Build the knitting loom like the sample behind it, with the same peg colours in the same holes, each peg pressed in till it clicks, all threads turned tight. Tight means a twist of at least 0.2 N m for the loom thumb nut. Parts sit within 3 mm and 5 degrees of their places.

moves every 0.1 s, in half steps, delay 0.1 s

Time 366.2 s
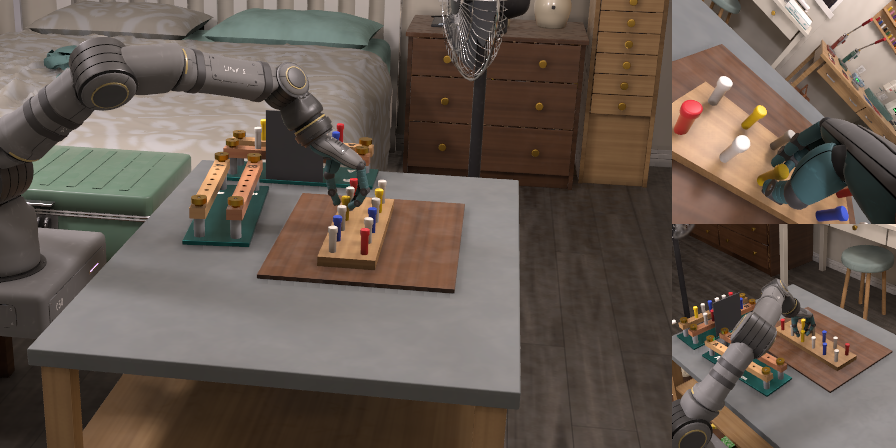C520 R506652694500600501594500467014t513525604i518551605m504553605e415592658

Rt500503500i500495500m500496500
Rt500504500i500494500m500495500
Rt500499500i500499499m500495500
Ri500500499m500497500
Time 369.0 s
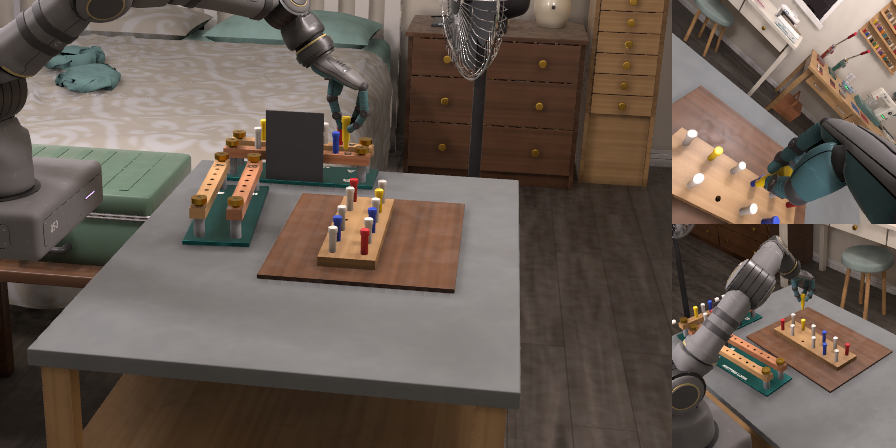C520 R506618694500600501594500467004t513529604i518543605m504548605e415559658

hold
hold
R501498498
hold
hold
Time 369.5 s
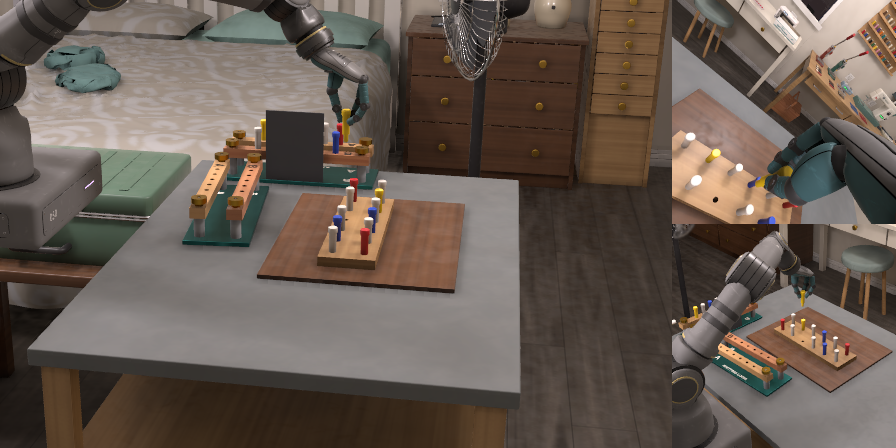C520 R506616694500600501594500467004t513529604i518543605m504548605e415555657

R479504498
R454512498500502500500
R419524496500504500500
R395532495500506500500
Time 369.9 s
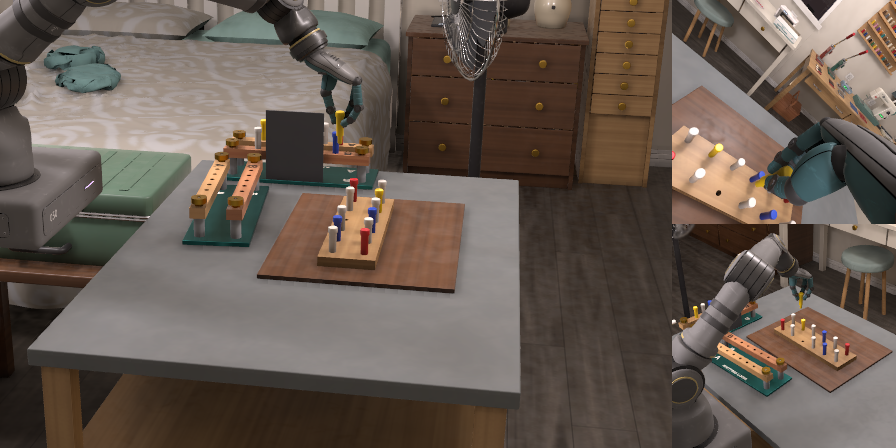C520 R502617694500600501594500467004t513529604i518543605m504548605e413554657

R377538496500506500500e427440495
R369542494499506502500t500508498i499495498m500496498
R365544494501506503500t500509497i499494498
R365544494501508503500t501510497
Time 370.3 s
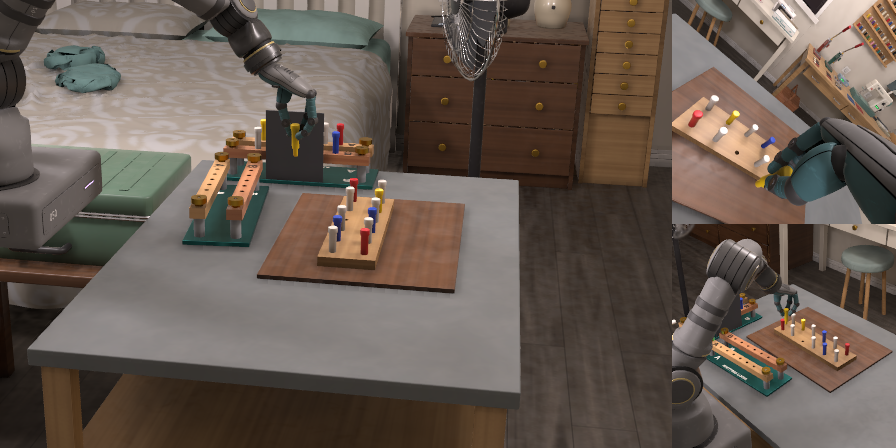C520 R483623693501600501593499464003t513529604i518543605m503547605e402544656

R365544494501508503500
R369544494499508502500i499494497m501495498
R383542494499506502500
R401538494499506502500
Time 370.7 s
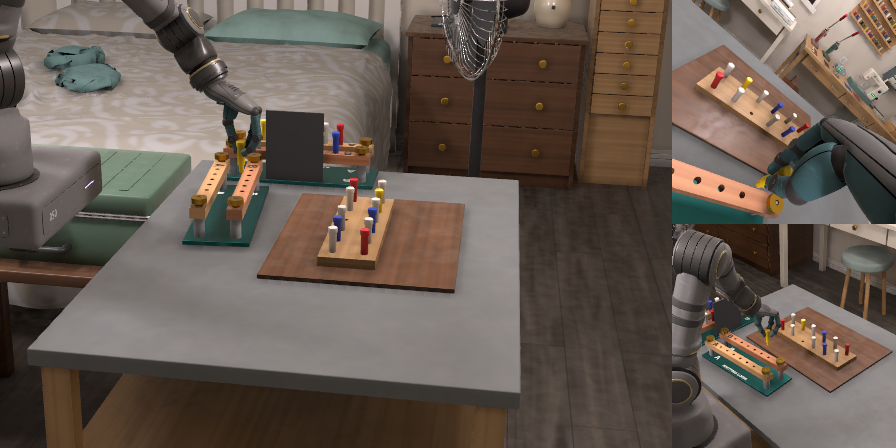C520 R461631693501600501592500460003t512529604i517542605m504547605e387536663

R427532495
R448526497
R470518498502502501500
R483512498
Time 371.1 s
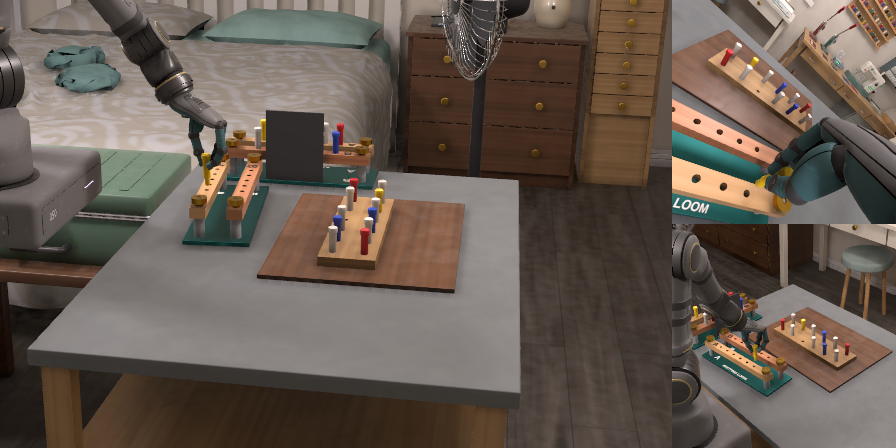C520 R448636692500600501591500458003t512529604i517542605m504547605e378533670

hold
hold
hold
hold
R502500501497500501500
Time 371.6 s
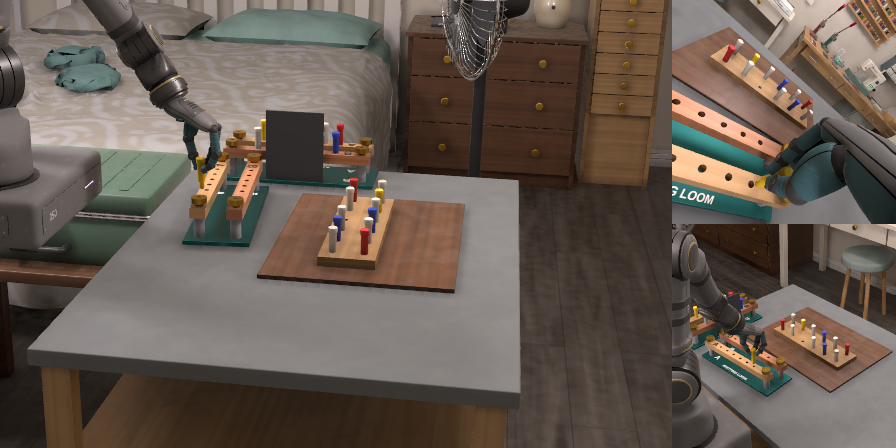C520 R447637692500600502590501457003t512529604i517542605m504547605e377533671

R505500504494500504500e529506477
R506504505493500505500
R505508503
R503512499
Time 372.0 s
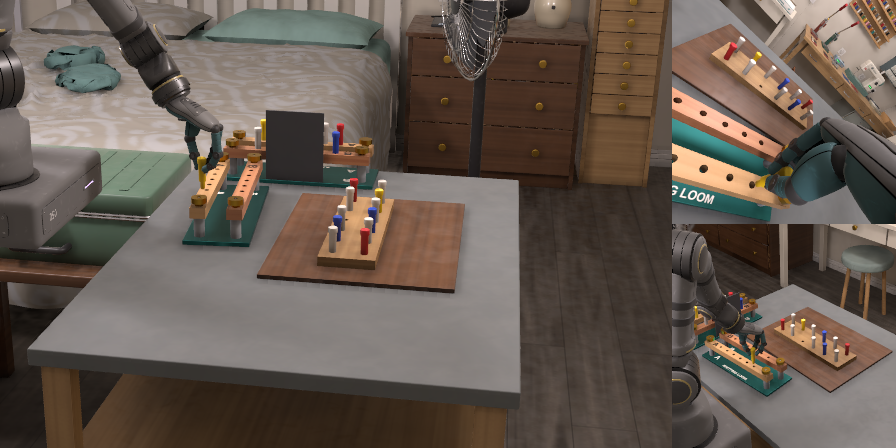C520 R447637693498600499590501457003t512529604i517542605m504547605e380533668

R500512500
R501512498
R501512498
R501512498
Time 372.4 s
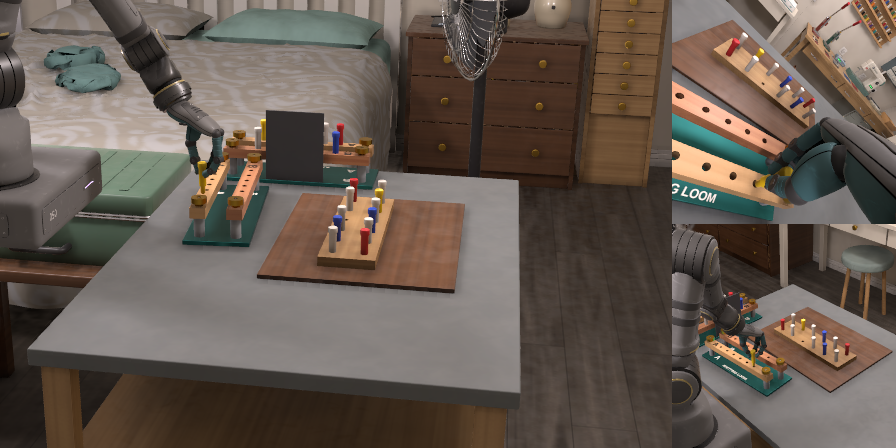C520 R447640693498600498590501457003t512529604i517542605m504547605e385535665

R500514500
R501512498
hold
hold
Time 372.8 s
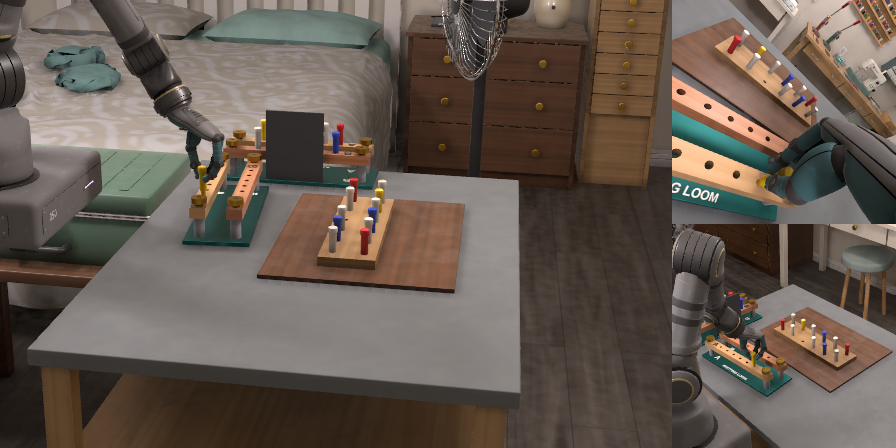C520 R447642693498600498590501457003t512529604i517542604m504547605e388536664

hold
R500508500t502512496i500494498m500495498
R499514502t502515495i500492497m500494497
R499520502
R499522502m500493497
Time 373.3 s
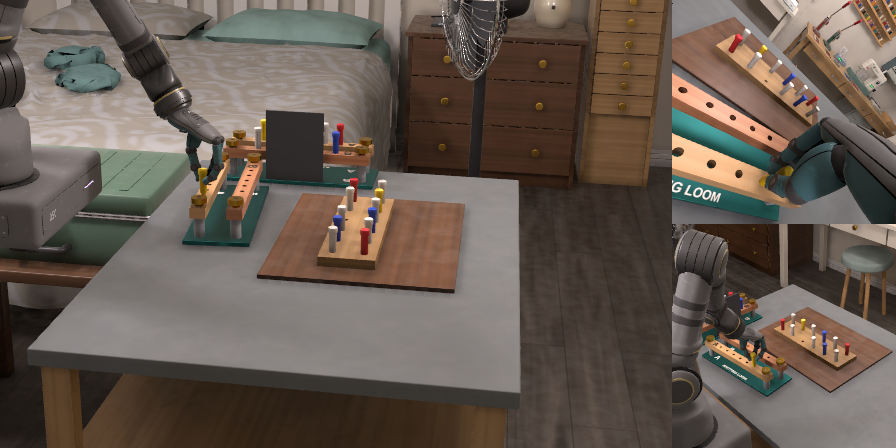C520 R447643693498600498590501457001t513531604i518540604m504548605e389536664

R500522500m500492497
R500522500i498494497m500493497
hold
R499512497
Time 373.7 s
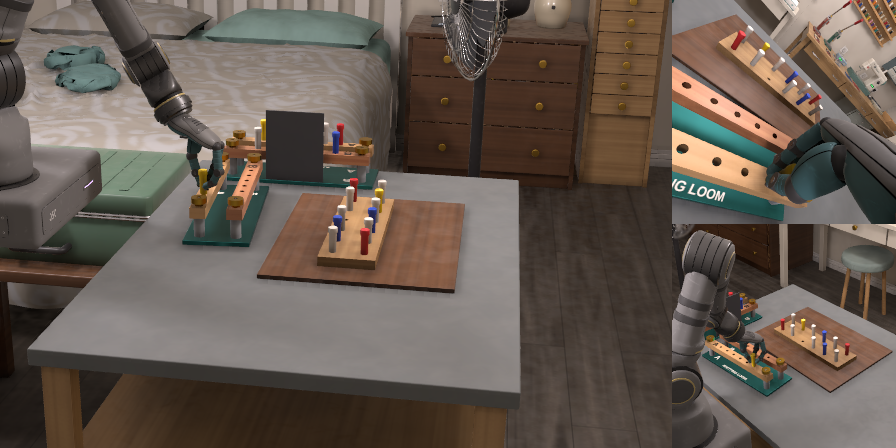C520 R447645694498600498590501457000t513531604i517538604m503547604e393538663

R499510497
hold
hold
hold
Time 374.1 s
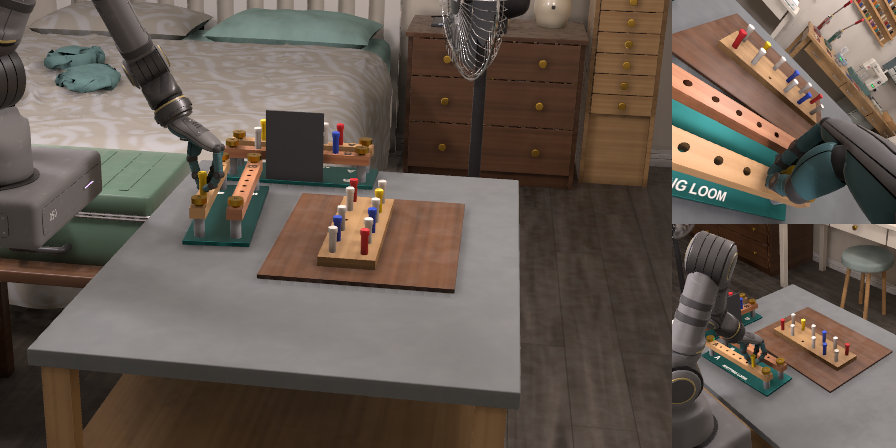C520 R447646694498600498590501457000t513531604i517538604m503548604e394538662

R499502497t500506498i500497499m500497499
R499500497t500499500i500499500m500499500
R499498497i500501500m500501500
Rt500499500i500502500m500502500
R499496497t500498500i500503500m500502500
R501494498t500497500i500504500m500502500
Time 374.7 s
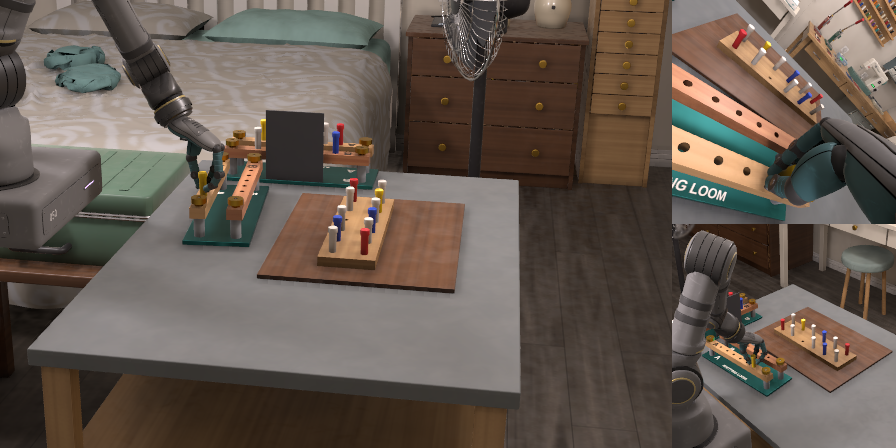C520 R447646694498600498590501457003t513529604i517539604m503549605e393538662

R501494498t500492500i500517501m500509500
R501490498t500491500i500522500m501512500
R501472498i500523500m501509500
R504450497i501509500m501503500
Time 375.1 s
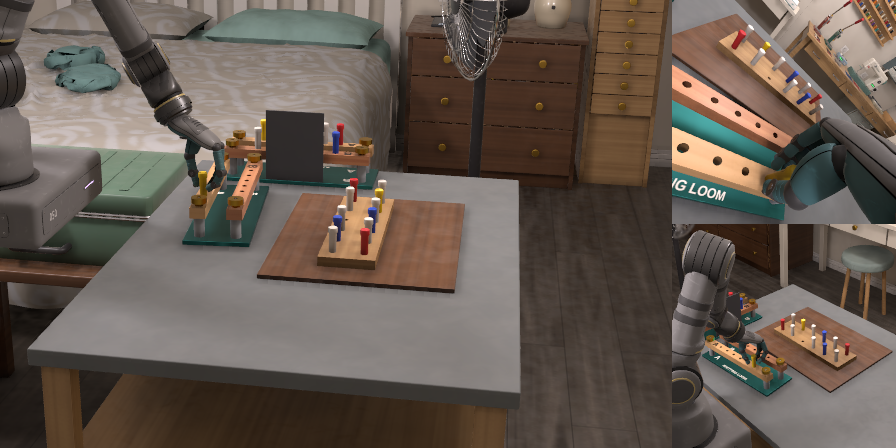C520 R447645693498600498590501457020t513523604i517553604m503557605e392538663

R511426492i501500501
R521414484500498500500
R541422471500496500500m500499501
R562438459501494498500
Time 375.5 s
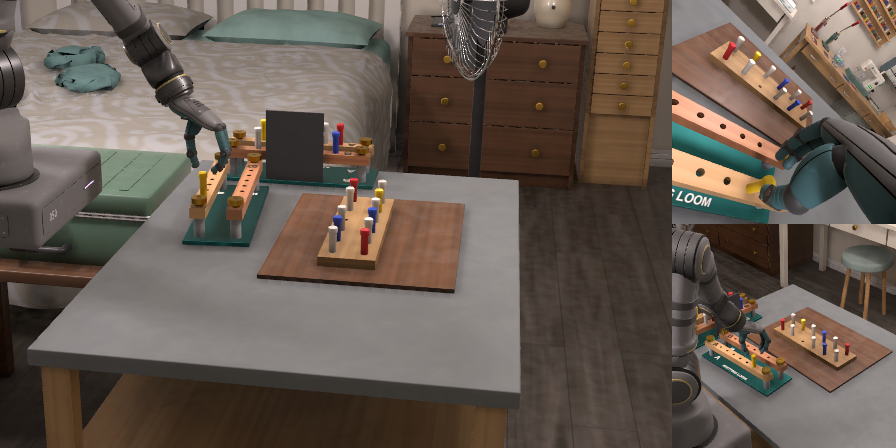C520 R449635692498600498590501457029t513519604i518561605m504560605e379533669

R585462444
R603480430503496499500
R614494422503496499500e594530395
R617500417501496498500e591540400
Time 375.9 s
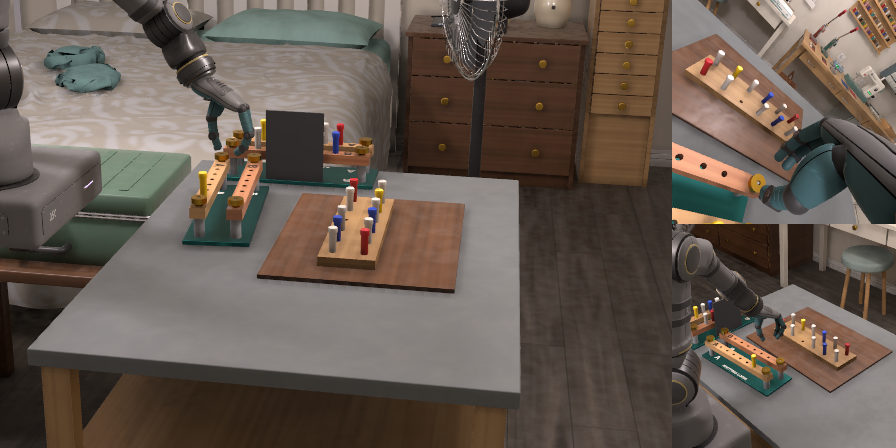C520 R461627685498600499592501460029t512519604i518560605m504560606e379533667

R617502415499496497500
R617502415499496497500
R614504418499496497500
R609508422501494498500
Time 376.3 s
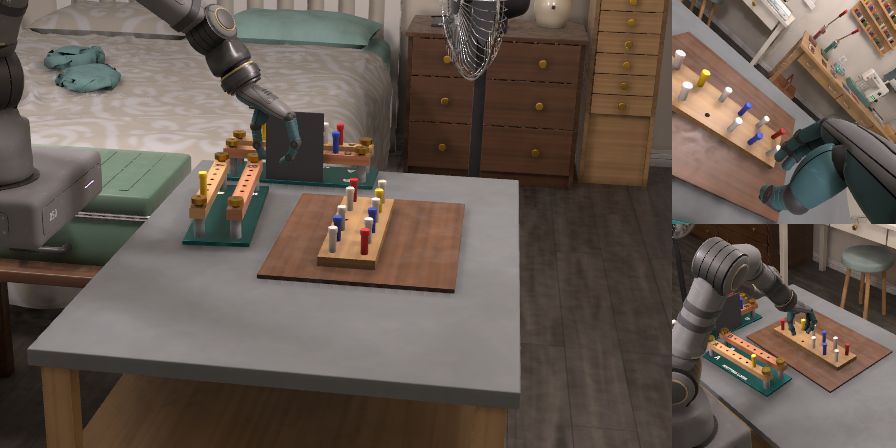C520 R480627671499600499592501462029t512519604i518560605m504560606e393540652

R595526433
R578546445e561564463
R556568463499496497500e553560473
R536578476
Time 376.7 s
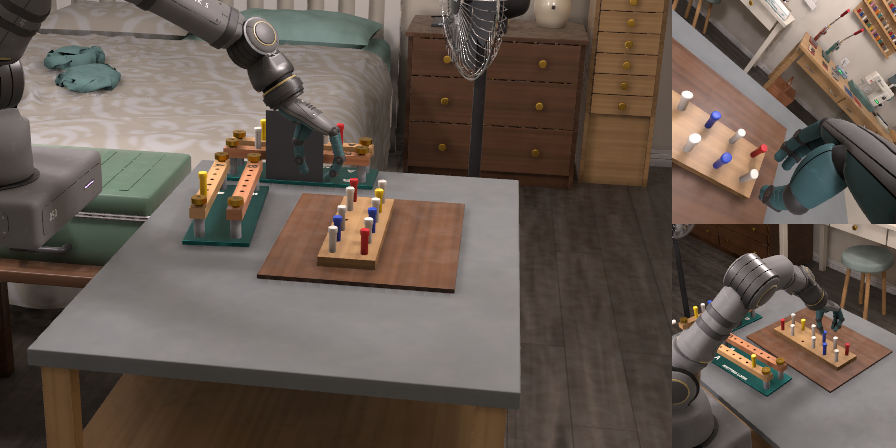C520 R496630660499600500593501464029t512519604i518560605m504560606e403550644

R520572487
R510558494501498498500
R504540497
R501524498500498500500
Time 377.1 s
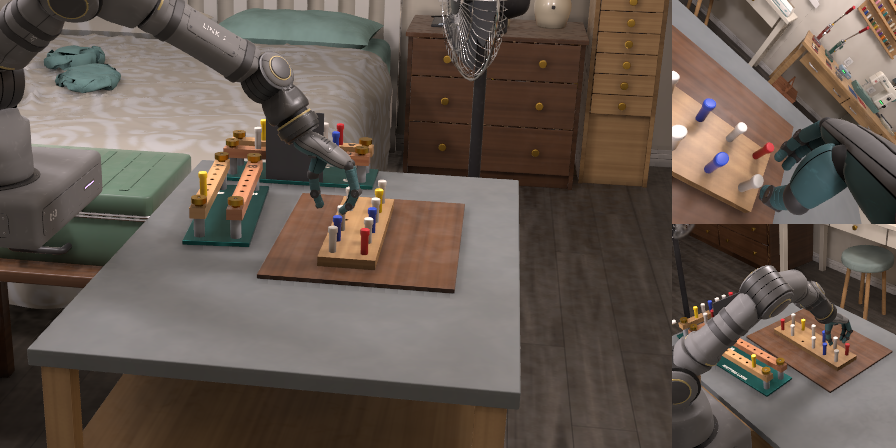C520 R501642656500600500594500465029t512519604i518560605m504560606e410557641

R500512500
hold
hold
hold
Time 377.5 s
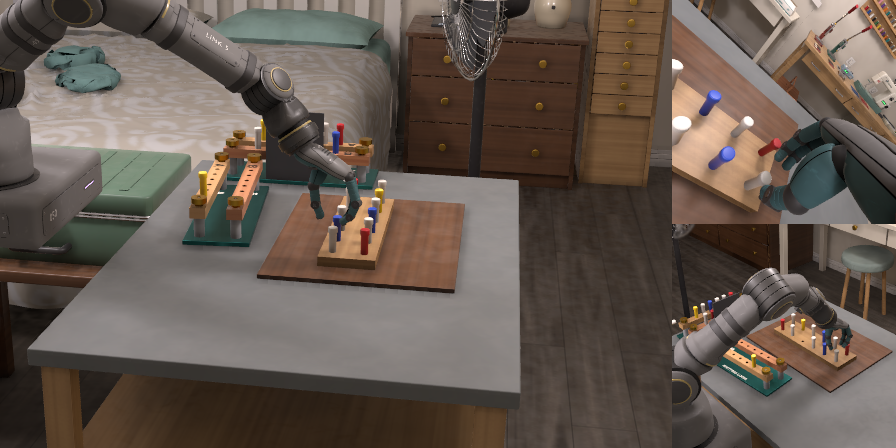C520 R501645656500600499594500466029t512519604i518560605m504560606e411559641

R500512500t500501500i500498500m500496499
R499524502t500504500i500496500m500494499
R499536502
R499540502i500496500m500495500
R500536500t500503500i500496500m500496500
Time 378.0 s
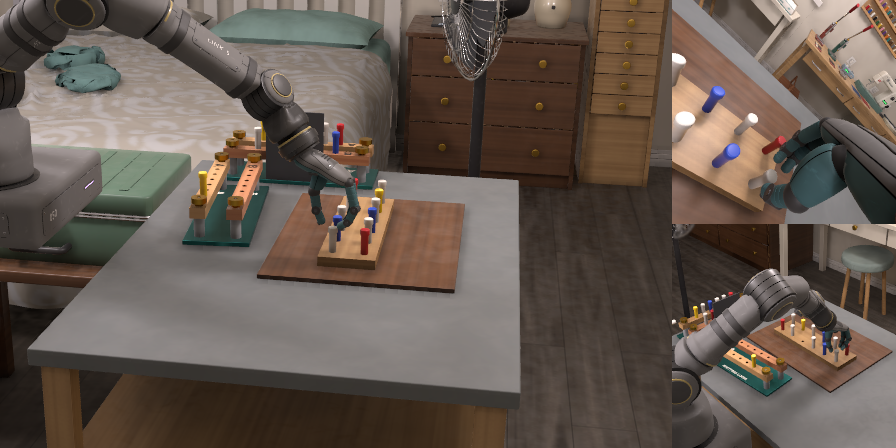C520 R501648657500600500594500466022t513521604i518557605m504555605e412560642

R501526498t500503500i500496500m500496500
R501514498t500503500i500496500m500496500
Rt500503500i500496500m500496500
Rt500503500i500496500m500496500
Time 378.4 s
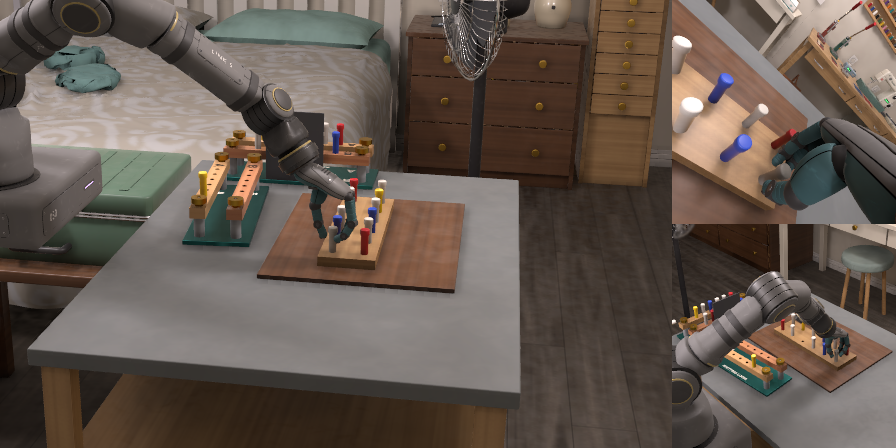C520 R501653656499600499594500466014t513524604i518552605m504550605e414562642

Rt500503500i500496500m500496500
Rt500504500i500496500m500496500
Ri500496500m500495500
Rt500499500i500495500m500501500
